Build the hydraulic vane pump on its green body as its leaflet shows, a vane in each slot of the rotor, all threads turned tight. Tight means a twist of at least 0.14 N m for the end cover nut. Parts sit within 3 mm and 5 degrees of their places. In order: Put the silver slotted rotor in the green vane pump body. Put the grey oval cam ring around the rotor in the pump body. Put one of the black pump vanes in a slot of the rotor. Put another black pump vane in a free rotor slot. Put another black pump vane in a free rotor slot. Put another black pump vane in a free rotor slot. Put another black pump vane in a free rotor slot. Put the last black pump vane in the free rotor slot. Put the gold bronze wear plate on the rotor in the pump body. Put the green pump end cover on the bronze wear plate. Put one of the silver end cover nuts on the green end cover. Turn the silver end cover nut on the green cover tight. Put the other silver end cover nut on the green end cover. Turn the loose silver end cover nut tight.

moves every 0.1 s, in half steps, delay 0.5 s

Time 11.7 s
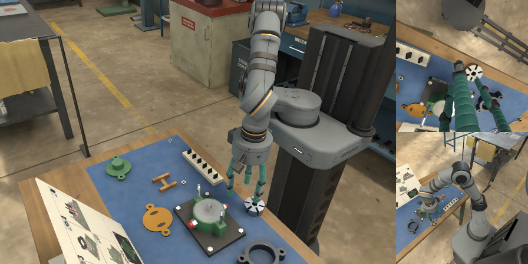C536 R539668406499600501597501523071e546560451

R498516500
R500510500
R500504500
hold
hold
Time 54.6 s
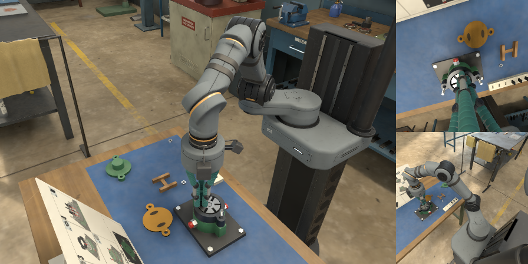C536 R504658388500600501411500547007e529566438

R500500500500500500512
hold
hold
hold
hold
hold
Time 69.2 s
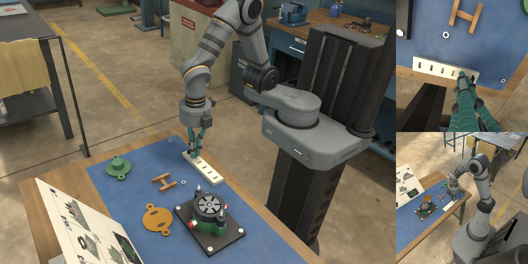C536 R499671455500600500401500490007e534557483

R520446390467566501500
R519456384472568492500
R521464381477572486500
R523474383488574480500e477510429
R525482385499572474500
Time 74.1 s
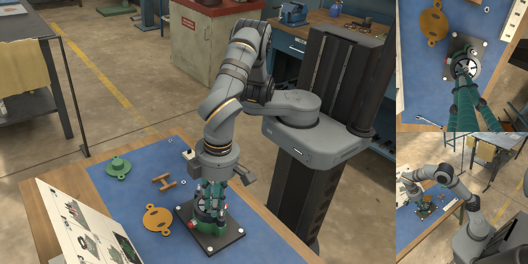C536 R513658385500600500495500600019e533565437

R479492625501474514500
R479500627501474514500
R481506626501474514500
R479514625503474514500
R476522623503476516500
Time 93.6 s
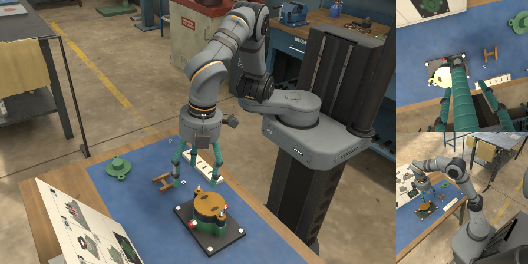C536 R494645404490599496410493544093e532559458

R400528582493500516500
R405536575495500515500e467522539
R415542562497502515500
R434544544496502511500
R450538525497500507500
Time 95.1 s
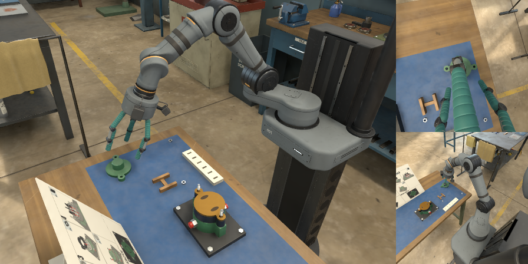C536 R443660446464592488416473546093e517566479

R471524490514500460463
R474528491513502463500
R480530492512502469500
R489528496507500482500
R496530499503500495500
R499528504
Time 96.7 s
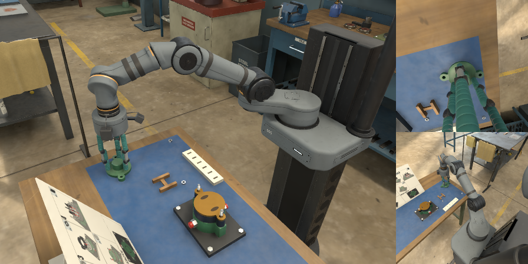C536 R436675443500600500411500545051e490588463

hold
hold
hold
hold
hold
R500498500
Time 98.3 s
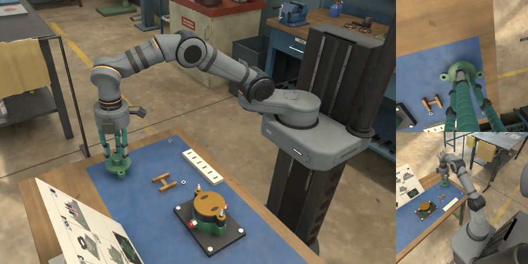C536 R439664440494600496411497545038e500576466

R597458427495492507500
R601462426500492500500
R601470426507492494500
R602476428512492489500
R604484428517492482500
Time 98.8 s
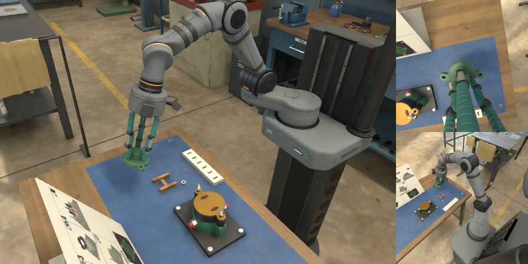C536 R462647423475594479410485541038e527559474

R602492430520492478500
R589504439522492477500
R575514448520494478500
R554524464515496483500
R532530479510498490500
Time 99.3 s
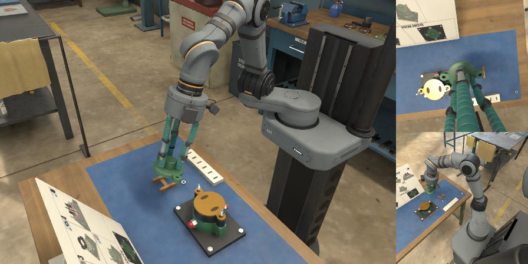C536 R489639404479596482407486534038e536556463

R515524493
R504516499500500498500
hold
R500498500
hold
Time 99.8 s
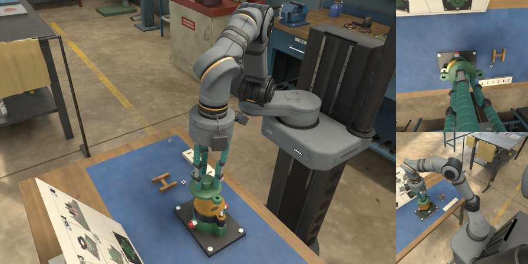C536 R509643390498600499404498527038e534561443

hold
hold
hold
hold
R500496502500498500500
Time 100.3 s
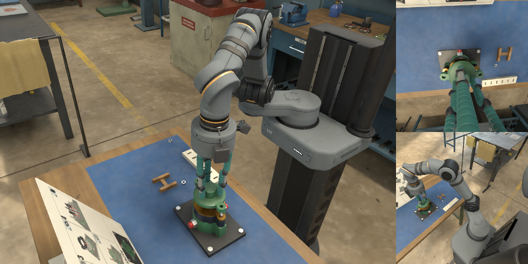C536 R510647389499600500404500527038e534561442

R503498504
R503502505500498500500
R503504504
R500506502
R500506500
R500506502
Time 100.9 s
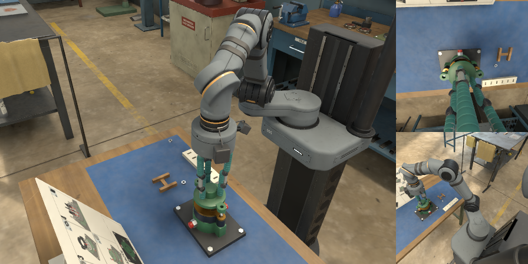C536 R510647390499600500404500526038e534561443

R500506502e496510503
R500506502e496510501
R500506502
R500506502
R500506502
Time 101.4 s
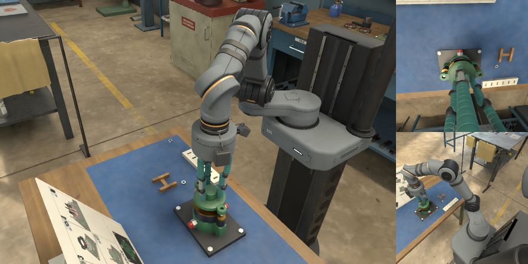C536 R510650390500600500403500526038e534562442

R502506502
R500506502
R500504502
hold
hold
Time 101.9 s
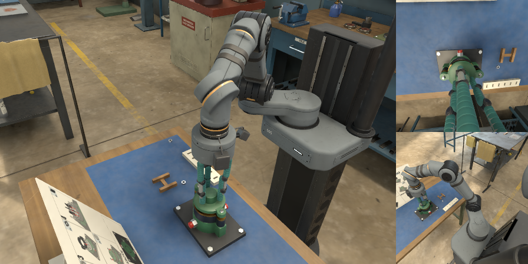C536 R510652390500600500403500526038e533564443

R500496500
hold
hold
hold
R500500500500500500510
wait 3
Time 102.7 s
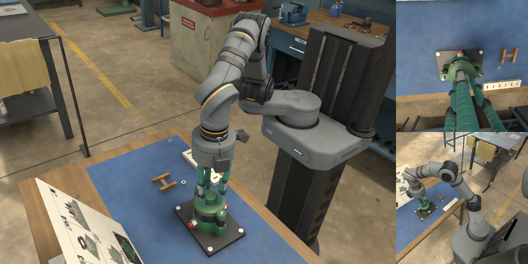C536 R510654390499600500403500526038e533564442

hold
R500488502
R501474504500498500500
R492460522496494503500
R483454548493488507500
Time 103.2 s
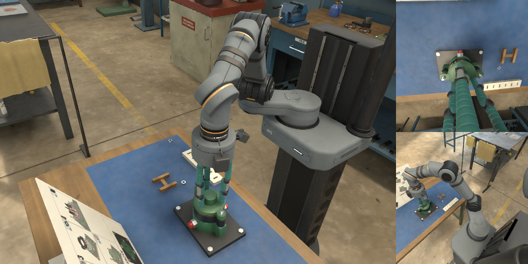C536 R510654390499600500403500526048e533564442

R471474577489482515500
R465508597487476517500
R462534602488476519500
R461546598488476519500
R463550587490478518500
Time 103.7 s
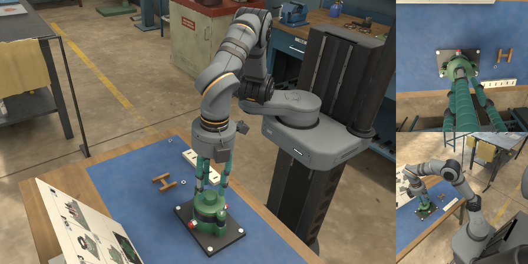C536 R508646395497600497402498521048e535560450

R466552574491482518500
R472550555493486514500
R479544537496490509500
R484534522499494506500
R489524508
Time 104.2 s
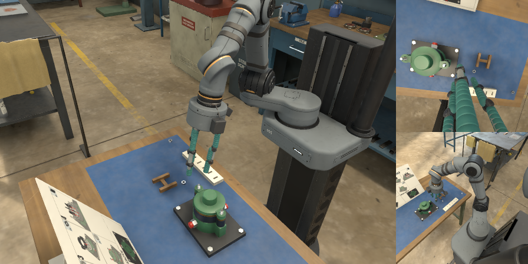C536 R499654420482597483402482501048e540555476

R494512501500500500500
hold
hold
hold
hold
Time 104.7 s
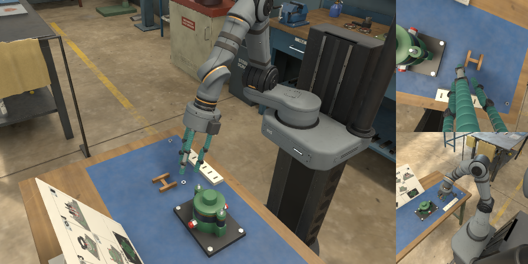C536 R494665429476594478404474493048e539556480

R498506498505500495475
R498514498510500490500
R495524495518500480500
R493532495523500475500
R493534493523500475500
R495532497520500479500
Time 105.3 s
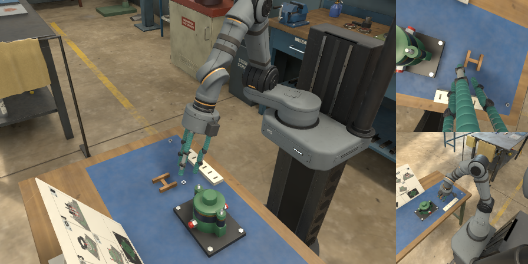C536 R493666429476595478404474494048e538556478

R498528498514500487500
R498526500
R498520500502500500500
R500512500
hold
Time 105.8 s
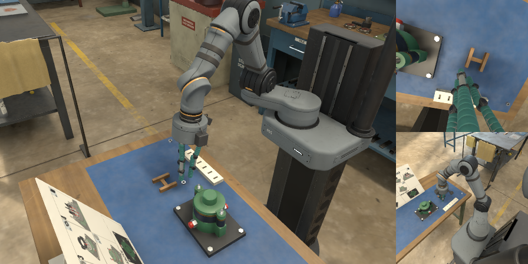C536 R492673428496600495401495491023e525563464

R500502500
hold
hold
R500500500500500500477
hold
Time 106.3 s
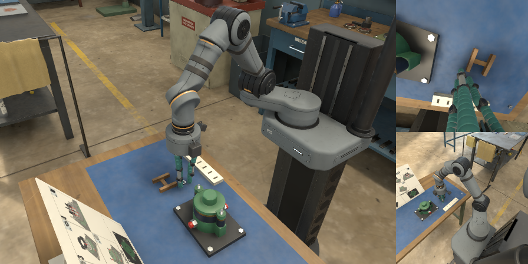C536 R491678428500600500400500491023e522566461

hold
hold
hold
hold
hold
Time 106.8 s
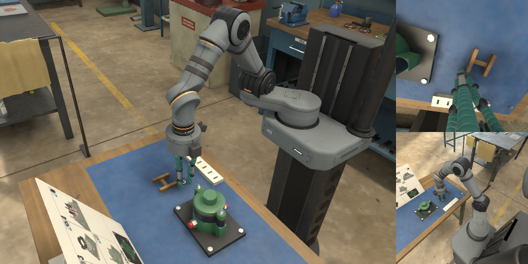C536 R491678428500600500400500491018e522566461

hold
R500498500
R502488500498498500500
R501474496498494500500
R505454485495478505500
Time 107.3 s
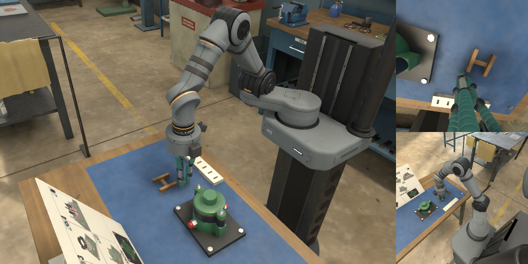C536 R491678428500600500400500491011e522566461

R510438471490460510500
R516428460488442513500
R521426453491430514500
R522432447495424515500
R521438445500420512500
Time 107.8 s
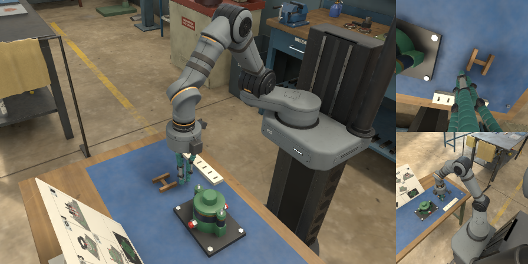C536 R492673427498600498401498483011e525563463

R521446445508420509500
R522454447513420503500
R522466450518424498500
R519480455520430496500
R515502464515446495500
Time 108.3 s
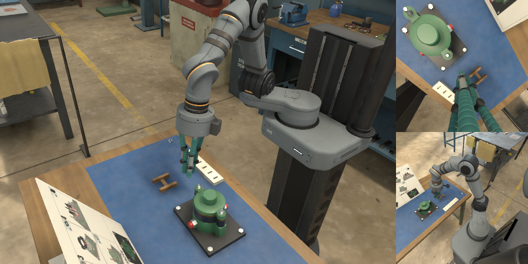C536 R497654414491599487432484428011e535556467

R510520478511464496500
R504524489505480497500
R502518498
hold
hold
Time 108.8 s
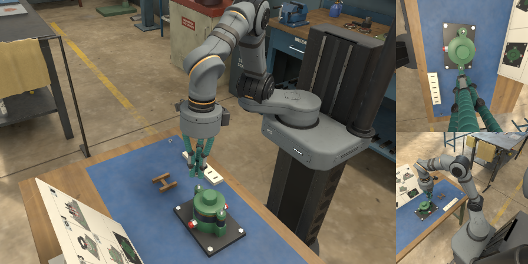C536 R502646402498600497490497401011e533559453

R500500500
hold
hold
hold
hold
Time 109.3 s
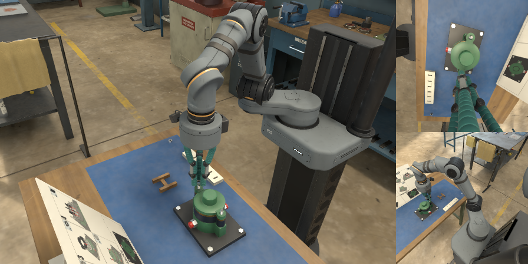C536 R503650400500600499499499400011e531560450

R500502500502500500500
R500504500504500499500
R500506500
R500508500
R500508500
R500508500
R500510500
R500510500
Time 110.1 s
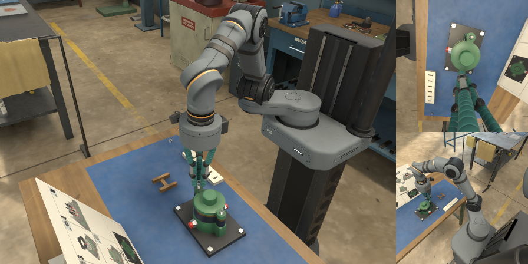C536 R503651400500600501499501400011e531561449

R500506500
hold
R500504500
hold
hold
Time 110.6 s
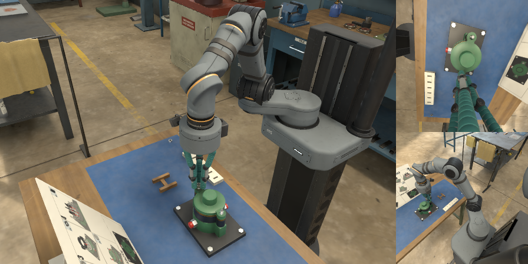C536 R503653400500600501499501400011e531561448

R500504500500544500500e496510503
R500504500500590500500
R500504500500608500500
R500504500500608500500
R500504500500608500500
R500504500502608500500
R500504500502610500500
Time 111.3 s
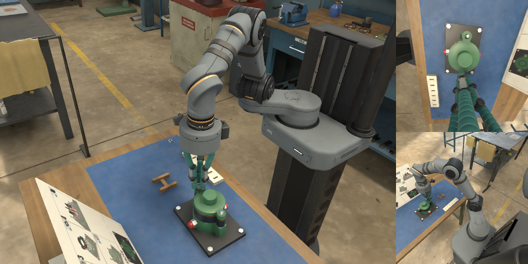C536 R503653400500600501468501405011e530562449

R500504500500610500500
R500504500500608502500
R500504500500608502500
R500504500500610500500
R500504500500610500500e498504500
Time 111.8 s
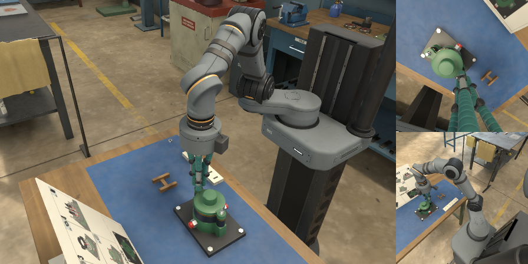C536 R503653400500600501403501476011e530562448

R500504500500608500500
R500504500500608500500
R500504500500610500500
R500504500500610500500
R500504500500608500500e498506500
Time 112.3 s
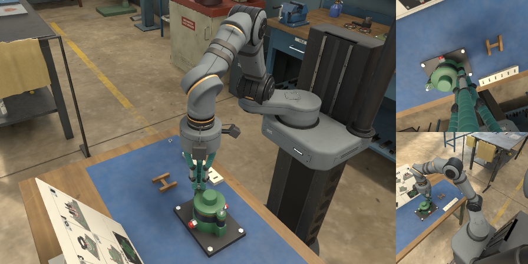C536 R503653400500600501427499568011e530562448

R500504500502608500500
R500504500500608502500
R500504500500610502500
R500504500500610500500
R500504500502608500500
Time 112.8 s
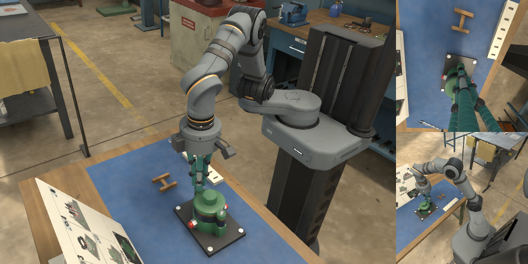C536 R503653400500600501518499598011e530562449

R500504500502608500500
R500504500500610500500e496508503
R500504500500610500500
R500504500500602500500
R500504500502564500500
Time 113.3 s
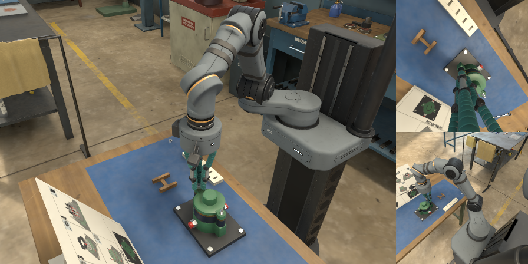C536 R503653400500600501592500538011e530562448

R500504500500524500500
hold
hold
R500500500
hold
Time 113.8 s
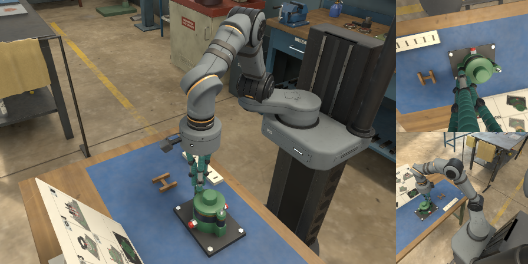C536 R503653400500600501589500454011e530563449

hold
hold
R500500500500500500510
R500500500500500500507
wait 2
R500500500500498500500
R500502500500464500500
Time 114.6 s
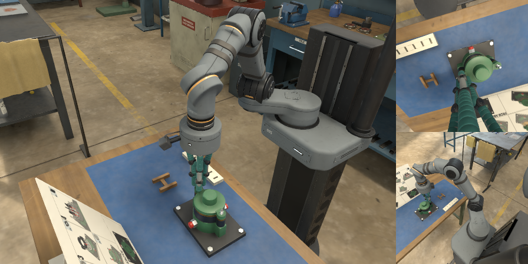C536 R503653400500600501588500452012e530563449

R500504500500420500500
R500502500500398500500
R500500500500392500500
R500500500500392500500
R500500500500392500500
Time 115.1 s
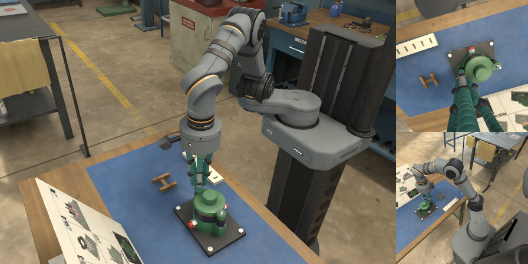C536 R503654401500600501592500461018e530563449

R500500500500392500500
R500500500500392498500
R500500500502392498500
R500500500500390500500
R500500498500390500500
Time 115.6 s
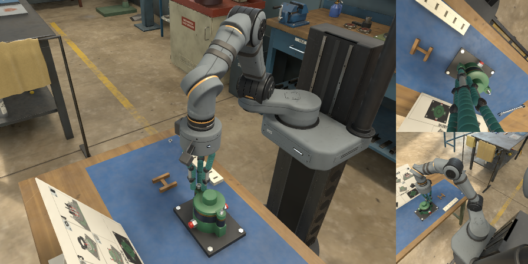C536 R503654401500600501583500555018e530562449

R500500500500392500500
R500500500500392498500
R500500500500392498500e496508503
R500500500500392500500
R500500502500392500500
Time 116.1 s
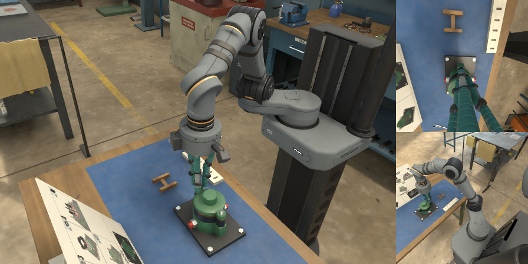C536 R503654400500600501497499600018e530562448

R500500500500392500500
R500500498500392498500
R500500500500392498500
R500500500500392500500
R500500500500392500500
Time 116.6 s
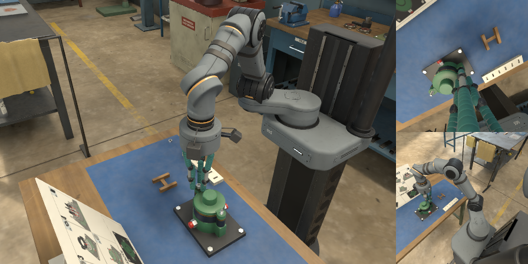C536 R503654401500600501414499551018e530562449

R500498500500392500500
R500500500500392500500
R500500500500392500500
R500500500502392500500
R500500500500394500500
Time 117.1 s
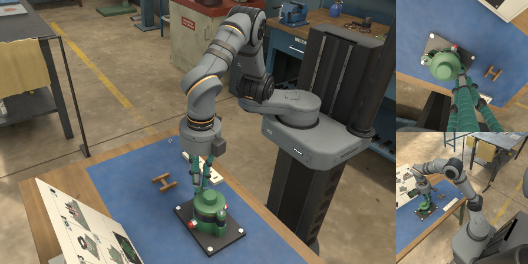C536 R503654400500600501411501455018e530562449

R500500500500428500500
R500500502500470500500
hold
hold
R500500500500502500481
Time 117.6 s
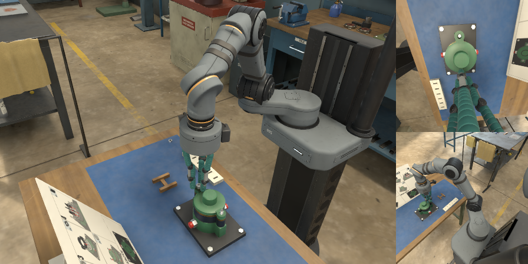C536 R503654400500600501489501401018e531562448

hold
hold
R500500500
hold
hold
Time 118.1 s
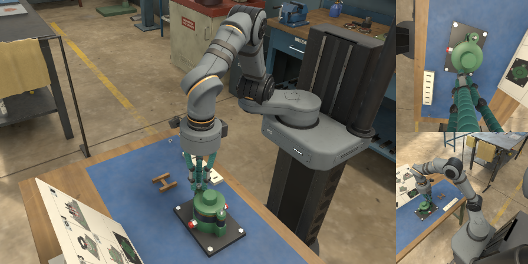C536 R503654401500600501503501400018e531562448

hold
hold
R500500500500502500500
R500500500500536500500
R500500500500578500500e498504502
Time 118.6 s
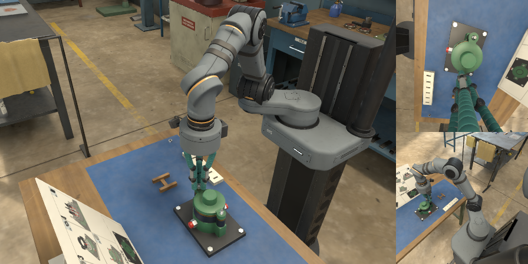C536 R503654400500600501502501400011e531562448

R500500500500602500500
R500500500500606500500
R500500500500608500500
R500500500500608500500
R500500500500608500500
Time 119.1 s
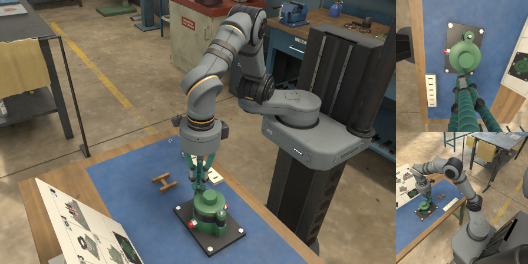C536 R503654400500600501475501403011e530562448

R500500500502606502500e500506502
R500500500502606502500
R500500500500608500500
R500500500498608500500
R500500500500608502500
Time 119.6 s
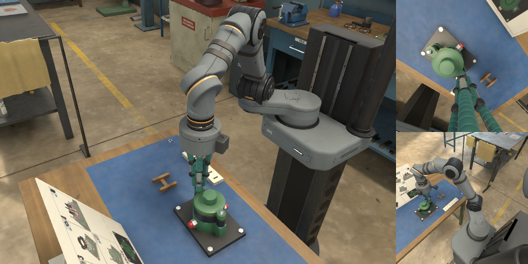C536 R503654400500600501405501469011e530562448

R500500500500608500500
R500500500500608500500
R500500500500608502500
R500500500500606502500
R500500500500606502500
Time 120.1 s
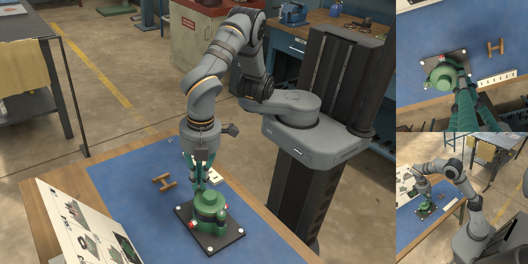C536 R503654400500600502422499563011e530562448

R500500500500608502500e501504504
R500500500500608502500
R500500500500608500500
R500500500500608500500
R500500500500608502500
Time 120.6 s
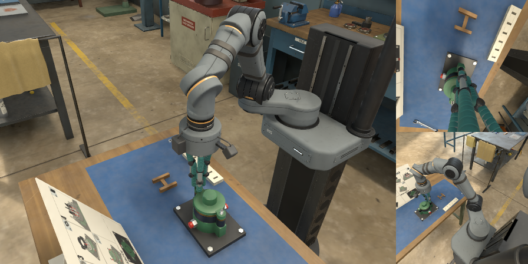C536 R503654400500600501511499599011e530562448

R500500500500608502500
R500500500500606500500
R500500500500606500500e498504500
R500500500502604502500
R500500500500572500500
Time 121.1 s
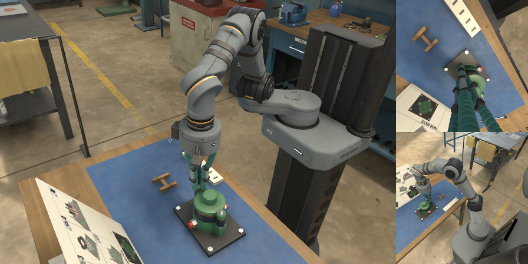C536 R503654400500600501590499544011e530562449

R500500500500530500500
hold
hold
R500500500500500500510
R500500500500500500507
